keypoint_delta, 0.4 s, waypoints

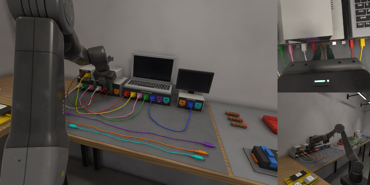R -152 331 791, 11 90 42, 96 0 -27, 18. Base. Camera 392, 2 40 92, 100 -6 0

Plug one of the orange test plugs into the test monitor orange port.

R506471434509501501507501494 B500500500
